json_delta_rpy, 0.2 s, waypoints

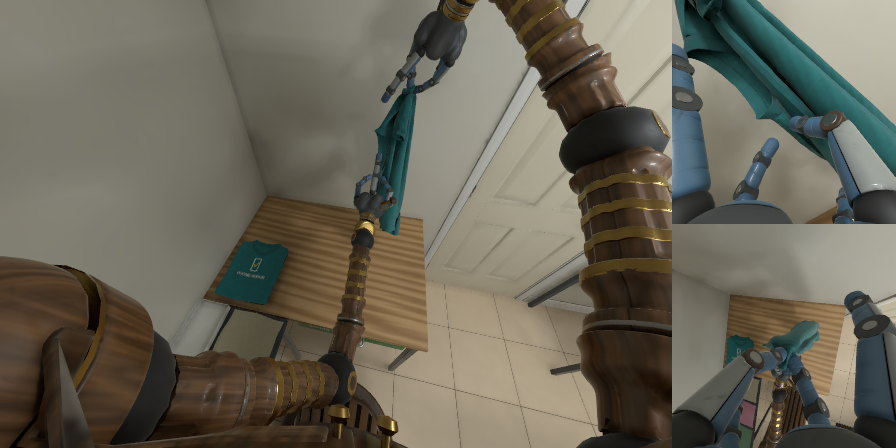R 904 -78 1627, 32 26 -91, -58 -70 -40, 0, tips 0 -8 180, 115 0 177, 6 12 181, -116 0 177. L 872 -13 1289, 97 -7 23, -8 -100 0, 30, tips 0 25 179, 146 0 158, 0 -25 179, -146 0 158. Base. Head 11 49. Camera 116 12 1866, 64 12 -76, 18 -98 0

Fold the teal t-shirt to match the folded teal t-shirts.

{"right": {"position": {"x": -0.1, "y": -0.3, "z": 0.5}, "thumb": {"thumb_x": 0.0, "thumb_y": 18.3, "thumb_z": -10.6}, "index": {"index_x": -0.1, "index_y": 0.0, "index_z": 0.1}, "middle": {"middle_x": -6.1, "middle_y": -26.7, "middle_z": -16.9}, "ring": {"ring_x": 0.4, "ring_y": 0.0, "ring_z": 0.2}}, "left": {"position": {"x": 8.9, "y": -2.2, "z": 1.9}, "rotation": {"roll": 0.0, "pitch": 0.1, "yaw": -0.1}, "thumb": {"thumb_x": 0.0, "thumb_y": -0.1, "thumb_z": 0.0}, "index": {"index_x": 1.4, "index_y": 0.0, "index_z": -0.6}, "middle": {"middle_x": 0.0, "middle_y": -0.2, "middle_z": -0.1}, "ring": {"ring_x": -0.5, "ring_y": 0.0, "ring_z": -0.4}}, "base": {"forward": 0.1, "left": -0.1, "turn_left": 0.0}}
